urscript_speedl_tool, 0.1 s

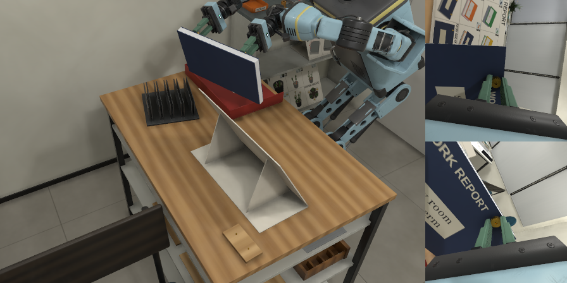R -54 713 1409, -61 28 -74, -40 -92 -2, 20. L 112 715 1266, -59 28 -75, -32 -94 -10, 19. Base. Camera 1020, 0 66 75, 100 0 0

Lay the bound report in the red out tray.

speedl(in_tool([0.000, 0.000, 0.000, 0.00, 0.00, 0.00]), a=5) # right
rq_move(255) # right
speedl(in_tool([0.000, 0.000, 0.000, 0.00, 0.00, 0.00]), a=5) # left
rq_move(254) # left
set_base([0.012, -0.144, 0.15])
